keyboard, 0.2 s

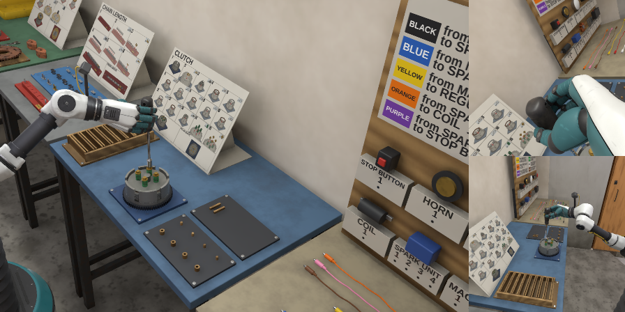R -192 702 1220, 54 39 74, 82 -6 -57, 25, tips 15 26 124, 21 65 125, 4 67 125, -12 65 121, -28 64 109. Base. Camera 1852, 4 57 82, 100 -7 0

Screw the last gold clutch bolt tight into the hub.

> f3 s1 x15
